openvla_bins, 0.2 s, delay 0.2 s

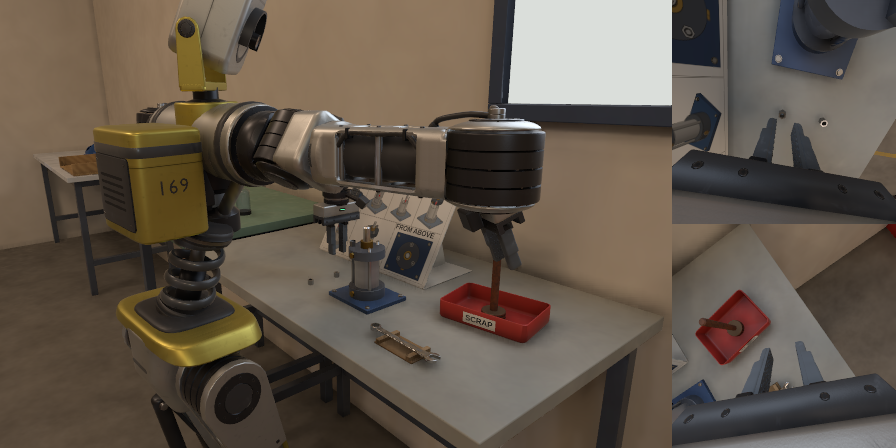R 282 55 817, 41 84 35, 27 25 -93, 32. L 3 62 1257, 2 97 26, -81 16 -56, 22. Base. Camera 473, -2 -96 -26

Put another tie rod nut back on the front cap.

128 128 128 128 128 128 75 128 132 130 128 127 128 50 128 128 128
